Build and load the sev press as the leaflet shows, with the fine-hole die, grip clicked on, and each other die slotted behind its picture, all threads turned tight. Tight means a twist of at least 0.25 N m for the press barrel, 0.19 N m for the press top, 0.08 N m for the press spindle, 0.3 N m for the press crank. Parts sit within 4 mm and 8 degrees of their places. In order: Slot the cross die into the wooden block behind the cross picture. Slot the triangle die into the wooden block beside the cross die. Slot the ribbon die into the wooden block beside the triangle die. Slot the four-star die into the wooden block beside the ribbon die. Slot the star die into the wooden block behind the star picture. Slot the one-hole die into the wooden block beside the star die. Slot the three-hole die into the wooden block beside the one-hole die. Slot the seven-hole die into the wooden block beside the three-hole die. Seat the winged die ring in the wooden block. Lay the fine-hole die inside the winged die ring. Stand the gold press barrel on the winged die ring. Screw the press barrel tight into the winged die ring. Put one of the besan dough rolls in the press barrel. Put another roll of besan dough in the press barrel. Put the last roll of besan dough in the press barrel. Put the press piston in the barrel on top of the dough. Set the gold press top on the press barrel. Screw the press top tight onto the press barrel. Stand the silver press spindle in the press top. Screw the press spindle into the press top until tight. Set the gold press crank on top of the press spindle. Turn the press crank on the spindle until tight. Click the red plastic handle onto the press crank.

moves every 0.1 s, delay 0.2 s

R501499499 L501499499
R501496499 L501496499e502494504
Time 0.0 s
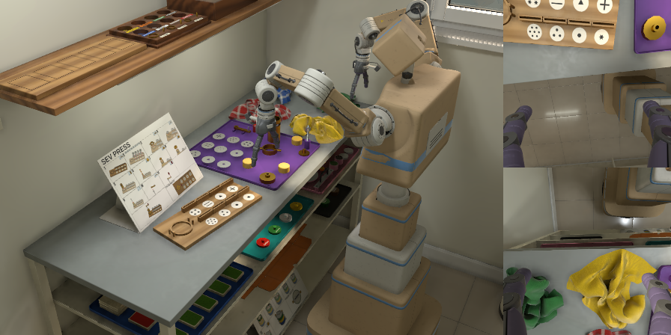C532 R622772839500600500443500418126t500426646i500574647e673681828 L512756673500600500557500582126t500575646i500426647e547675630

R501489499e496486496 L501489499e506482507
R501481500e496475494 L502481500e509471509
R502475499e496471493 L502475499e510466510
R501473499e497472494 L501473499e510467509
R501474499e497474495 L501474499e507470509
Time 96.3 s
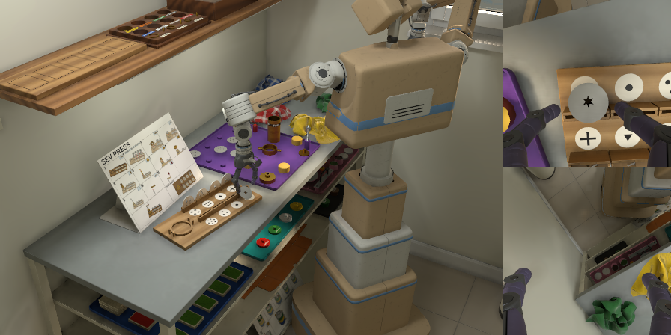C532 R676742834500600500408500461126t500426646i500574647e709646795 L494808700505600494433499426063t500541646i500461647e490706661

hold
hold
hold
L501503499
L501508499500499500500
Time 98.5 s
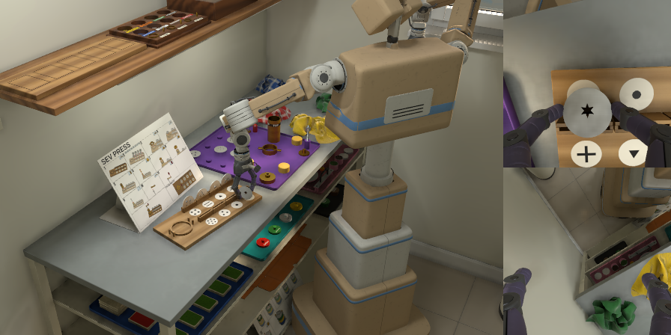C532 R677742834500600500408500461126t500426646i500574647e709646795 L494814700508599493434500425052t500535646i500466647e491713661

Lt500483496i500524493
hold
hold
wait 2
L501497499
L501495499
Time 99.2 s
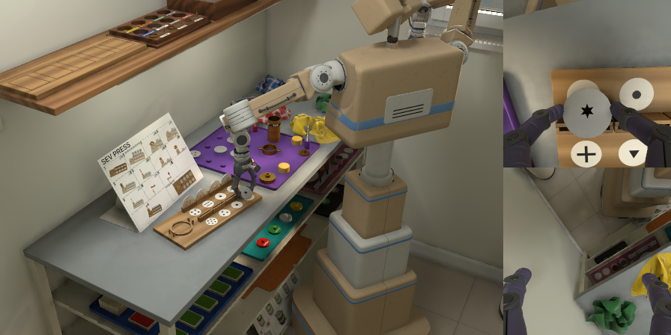C532 R677742834500600500408500461126t500426646i500574647e709646795 L494814700508599493434500425050t500534646i500467646e491713661

L501494500
L501494500
L501493499
L501493499
L501495499
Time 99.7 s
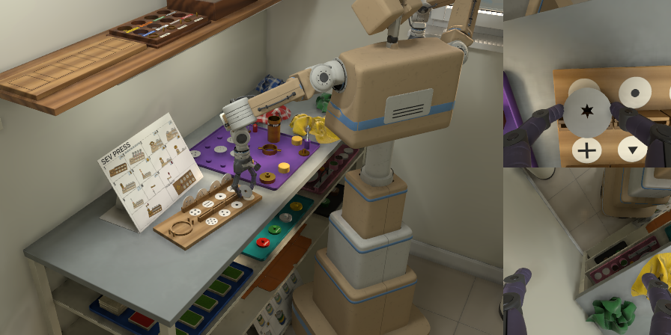C532 R677742834500600500408500461126t500426646i500574647e709646795 L494812700508599493434500425050t500534646i500467646e491711662

hold
hold
L501496498501500502500
L502494498503500503500
L504493499505500504500e500485493
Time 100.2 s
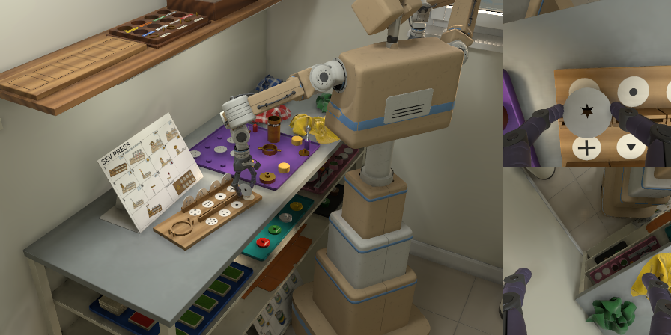C532 R676742834500600500408500461126t500426646i500574647e709646795 L494811700507600494434500425050t500534646i500467646e490708662

L504491500506501506500e507496484
L502490498506500507500
L502490497507500508500e523516468
L502491498507500509500e528521467
L502491499508500509500e533523468
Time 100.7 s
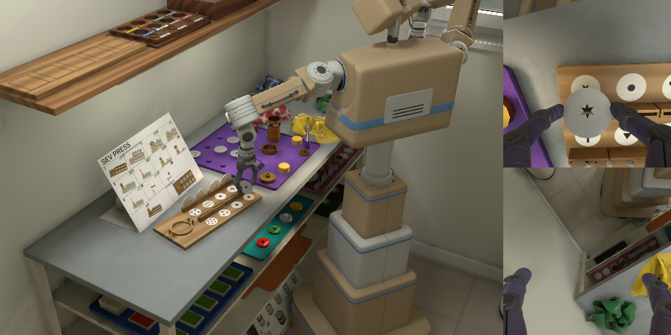C532 R677742834500600500408500461126t500426646i500574647e709646795 L495807700496600504434501425050t500534646i500467646e496708651

L502492500508500509500e536523470
L503493498508500510500e543524470
L503494499509500511500e551526473
L503495499509500511500e559529476
L502496499509500510500e565531483
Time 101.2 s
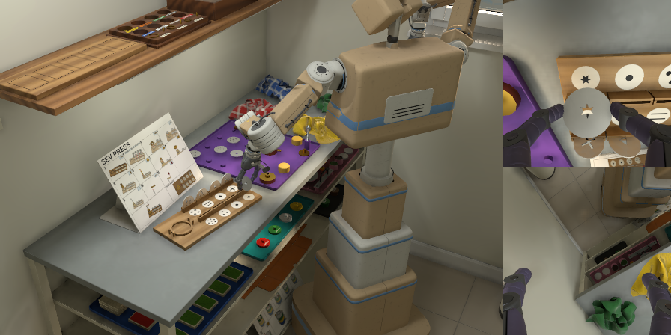C532 R676742834500600500408500461126t500426646i500574647e709646795 L495804700479596519434500425050t500534646i500467646e517721634

L501497500509500510500e570531492
L501498501508500510500e572531501
L501499501508500510500e570529510
L500500501508500509500
L499501501507500509500
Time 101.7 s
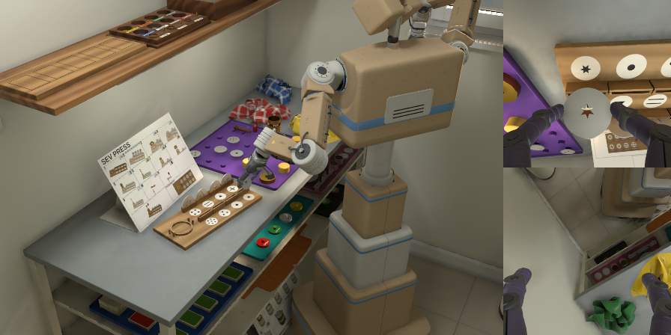C532 R677742834500600500408500461126t500426646i500574647e709646795 L495803701462586534434501425050t500534646i500467646e553737631

L498501500506500507500
L498501501504500505500
L498501501502500503500
L499501501
hold
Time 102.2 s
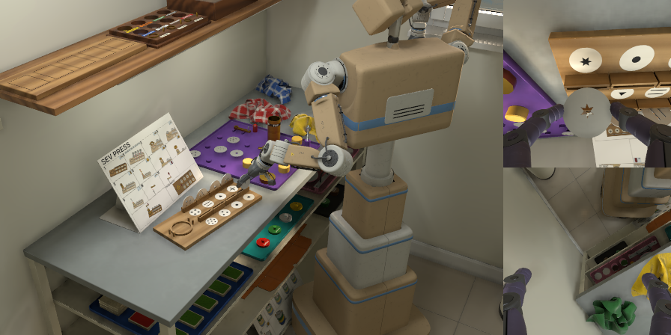C532 R677742834500600500408500461126t500426646i500574647e709646795 L493804702454579540434500425050t500534646i500467646e567741636

hold
L500499499
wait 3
L500499499
hold
hold
L497501501
L495503503
L495504504
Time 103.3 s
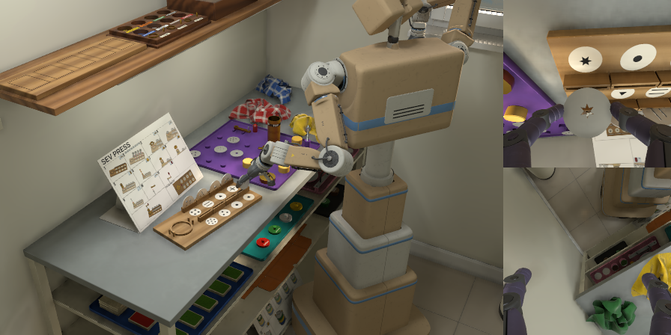C532 R677742834500600500408500461126t500426646i500574647e709646795 L492805703454579541434500425050t500534646i500467646e567742637

L497503502
hold
L500499499
hold
hold
L499499501
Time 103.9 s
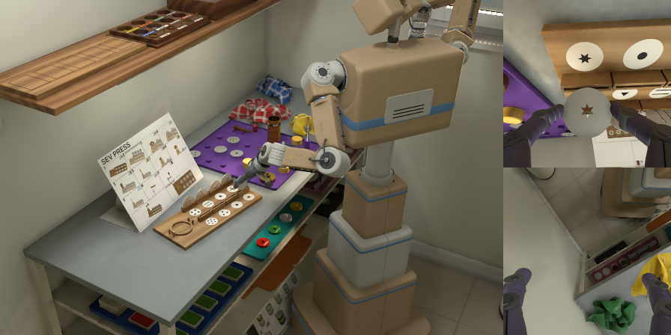C532 R677742834500600500408500461126t500426646i500574647e709646795 L491806704454579541434500425050t500534646i500467646e565744638

L499500501
L498501501
L498502501
L500502500502500502500
L502502498503500503500
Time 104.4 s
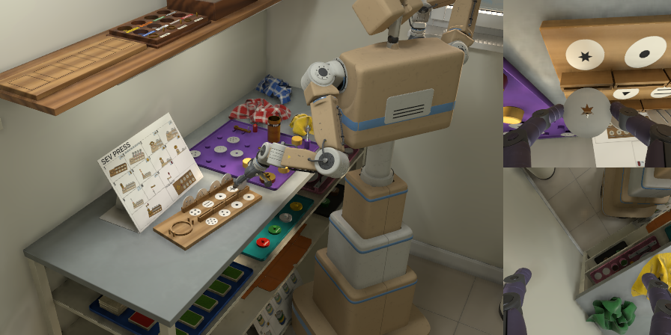C532 R677742834500600500408500461126t500426646i500574647e709646795 L490807705454579541434500425050t500534646i500467646e564745639

L503502497504500504500
L503503496504500505500
L504505496505500506500
L503504497505499506500
L502505497504499504500
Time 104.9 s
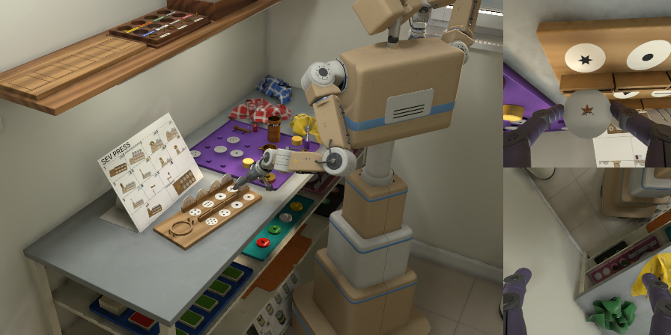C532 R677742834500600500408500461126t500426646i500574647e709646795 L491808704447571547434500425050t500534646i500467646e573745641

L501504498502500503500
L501502498
hold
hold
L500499499
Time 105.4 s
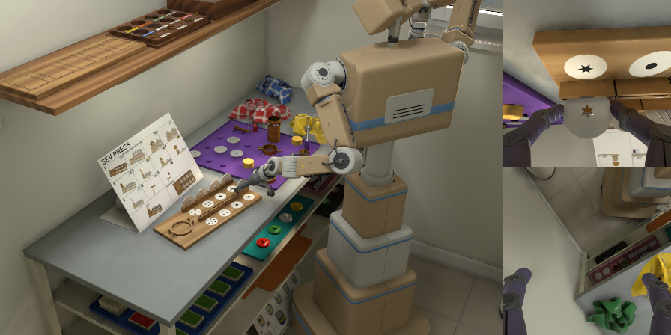C532 R677742834500600500408500461126t500426646i500574647e709646795 L492810704445568548434499425050t500534646i500467646e577745643

Lt500487498i500518496
Lt500496499i500506499
Lt500501500i500499500
Lt500503500i500497500
Lt500504500i500496500
hold
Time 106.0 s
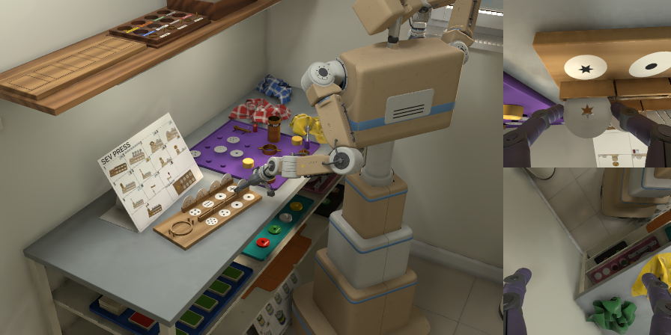C532 R677742834500600500408500461126t500426646i500574647e709646795 L492810704445568548434499425055t500536646i500465646e577746643

Li500497500
hold
hold
hold
L500486499t500501500i500498500
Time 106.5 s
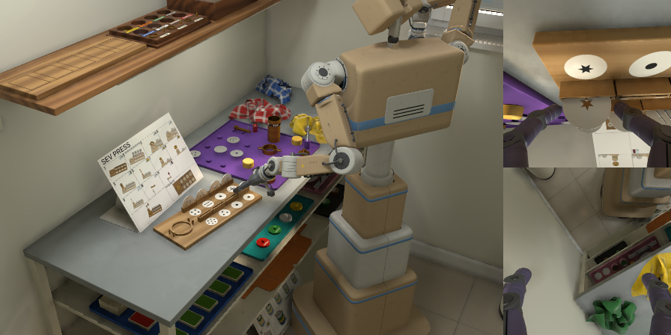C532 R677742834500600500408500461126t500426646i500574647e709646795 L492810704444568548434499425061t500539646i500462646e577746643

L499473500502499498500
L498471506509493490500
L495476514516486482500
L492484528519481475500
L490490541520478471500
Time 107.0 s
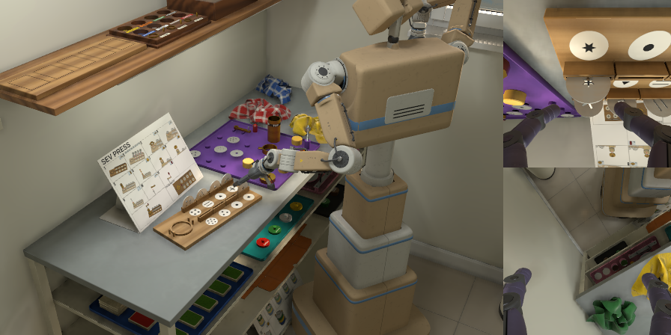C532 R677742834500600500408500461126t500426646i500574647e709646795 L491799707449569551443517419063t500540646i500460646e571743638

L492495549520476470500e447521517
L495497554518475469500e447522527
L497499558517475468500
L498500557515475468500
L499501557513474468500
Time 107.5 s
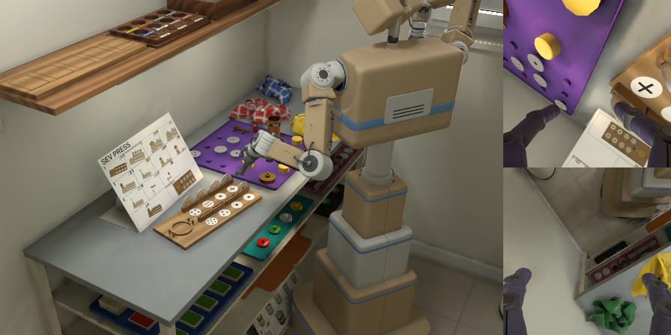C532 R677742834500600500408500461126t500426646i500574647e709646795 L488797734465575557504561421064t500540646i500460646e544753649

L499501557511474467500
L498502555509474467500
L496503553508473467500e476507563
L494505549506472467500e483504562
L494507544505472467500
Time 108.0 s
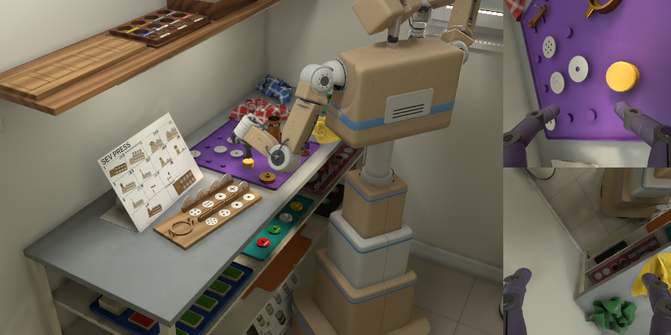C532 R677742834500600500408500461126t500426646i500574647e709646795 L487799762481579559566554448064t500540646i500460646e525759678

L494510532503474469500
L494512523502475471500
L497514511501482479500
L500515504500489488500
L500510500
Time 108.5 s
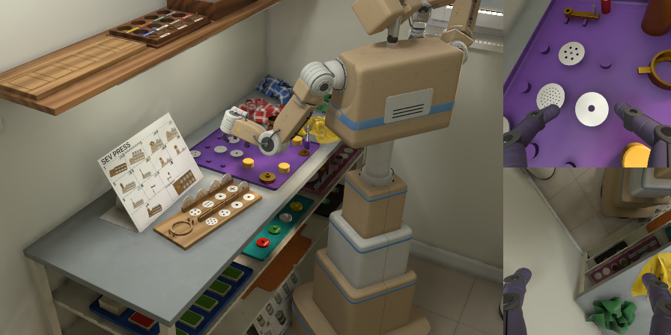C532 R677742834500600500408500461126t500426646i500574647e709646794 L484805781499581559599507491064t500540646i500460646e520757700

hold
L500499498500500500500
hold
hold
L501504499
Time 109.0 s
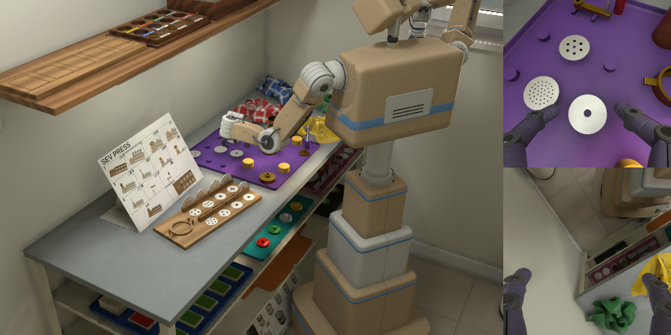C532 R677742834500600500408500461126t500426646i500574647e709646794 L484809781502581559600500498064t500540646i500460646e520757701

L501511499
L501515499
L500515499
L500513499
L500510499500499501500
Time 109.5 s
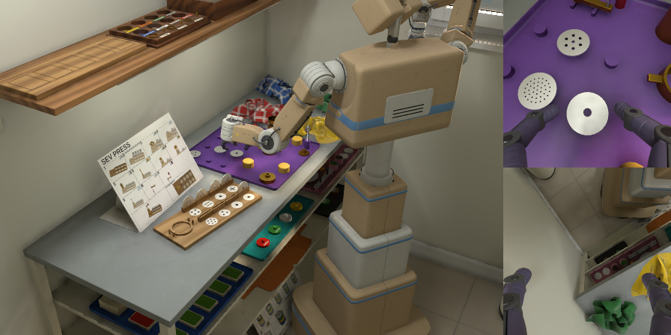C532 R677742834500600500408500461126t500426646i500574647e709646794 L484815781502581559600500497064t500540646i500460646e521758700

L500505499
hold
hold
hold
hold
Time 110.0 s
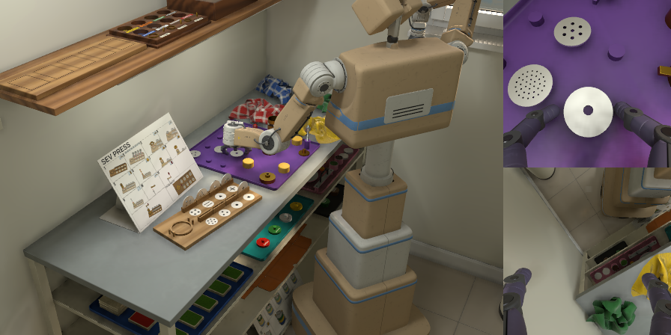C532 R677742834500600500408500461126t500426646i500574647e709646794 L484819781501581558600500498064t500540646i500460646e521758700

hold
L502498499
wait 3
Lt500495500i500505500
hold
Lt500495500i500505500
Lt500495500i500505500
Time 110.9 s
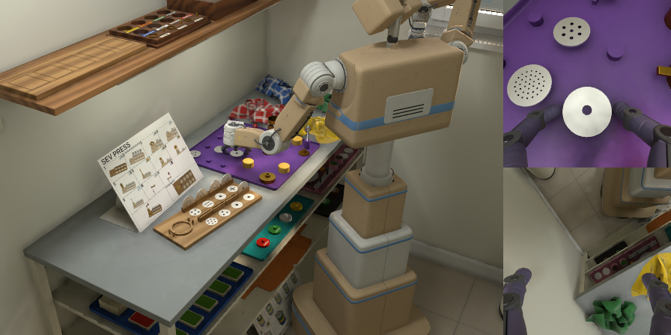C532 R677742834500600500408500461126t500426646i500574647e709646795 L484819781501581558600500498057t500537646i500463646e522758700

Lt500499500i500505500
Lt500497499
Lt500491498i500513497
Lt500485497i500521495
Lt500485497i500521495
Lt500484497i500522495
hold
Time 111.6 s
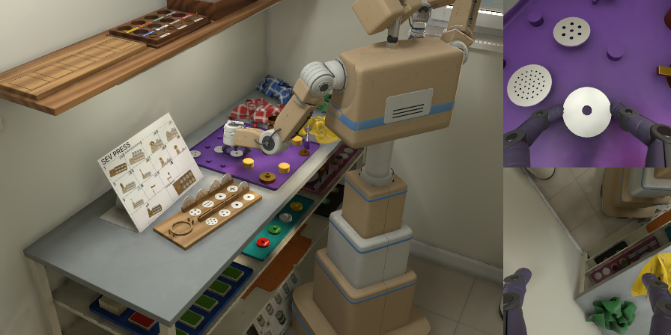C532 R677742834500600500408500461126t500426646i500574647e709646794 L484819781501581558600500498051t500533646i500466646e522758700

hold
L501485499501501501500
L501472497501504504500
L501468485501513514500
L500469470501522524500
L501472455501525528500
L502475447500524527500e500493440
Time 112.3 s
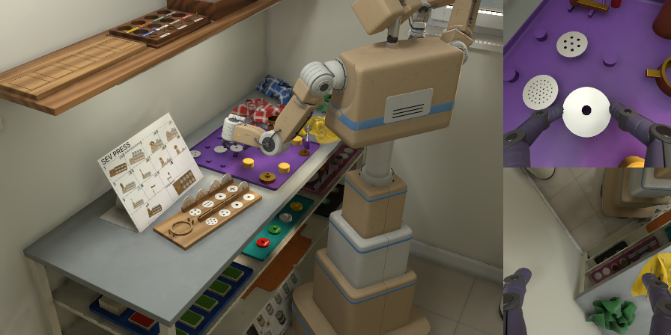C532 R677742834500600500408500461126t500426646i500574647e709646794 L484807775495580560596521481050t500533646i500466646e522759691

L504478442498523525500e502487436
L505481443497522523500
L505484442497522524500
L505487440496522524500
L505490439494522524500
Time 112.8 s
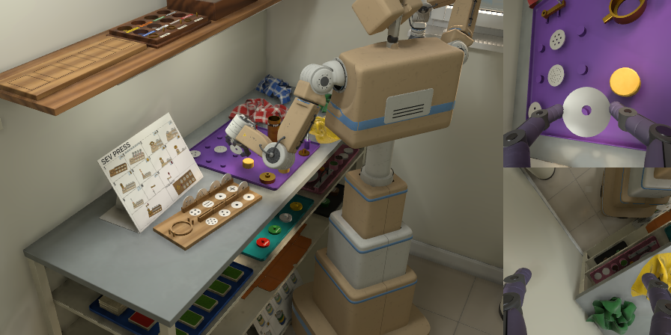C532 R677742834500600500408500461126t500426646i500574647e709646795 L485796745483577562561558445050t500533646i500466646e527753659

L504493438493522524500
L503497440493521523500e540485468
L503500439491521524500e543487476
L502504438489522525500
L499508441488523525500
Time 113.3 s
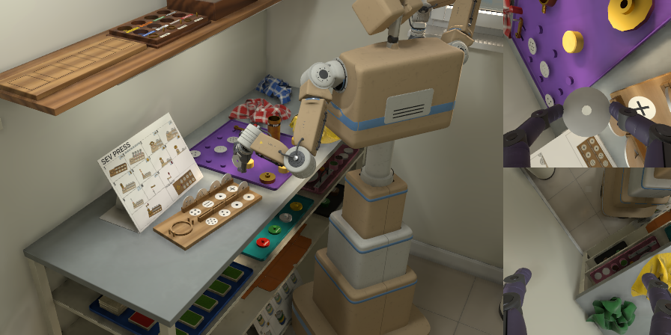C532 R677742834500600500408500461126t500426646i500574647e709646795 L487793713474575561506564423050t500533646i500466646e547744638

L496512446485525526500e525487489
L494514457484525526500e519499500
L494513475486520521500e512509507
L494511492490514514500e503510508
L494510501494507507500
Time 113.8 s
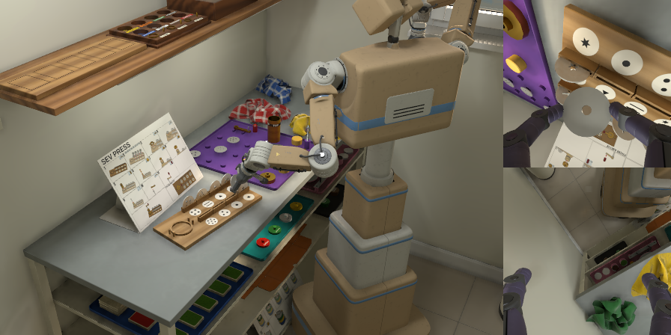C532 R677742834500600500408500461126t500426646i500574647e709646795 L484799689466576556452537420050t500533646i500466646e559740634

L494509504
L496506503
hold
hold
hold
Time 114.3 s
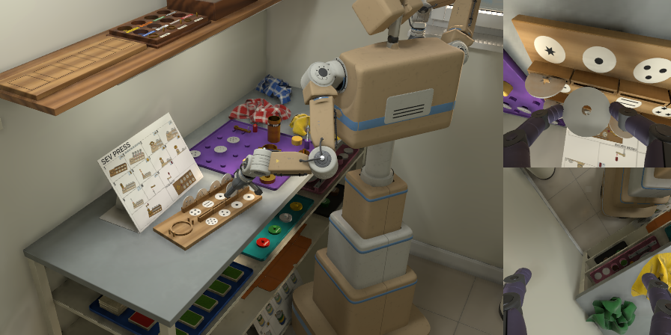C532 R677742834500600500408500461126t500426646i500574647e709646795 L481804689464577553442527423050t500533646i500466646e557743636

L498500500
L496502502500501500500
L496503503
L497502502
L498500501
hold
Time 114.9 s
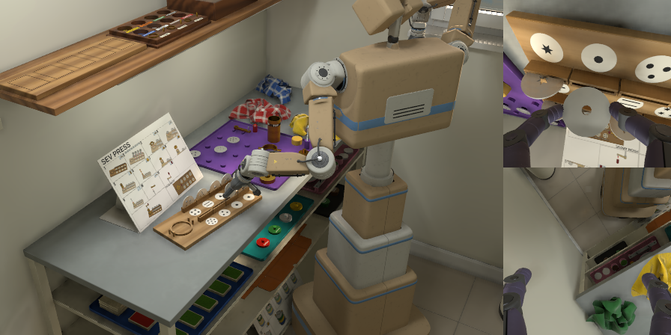C532 R677742834500600500408500461126t500426646i500574647e709646795 L480805691465577554442527423050t500533646i500466646e555744637

hold
hold
L500500500
L499501500500499500500
L498501501
L498501501
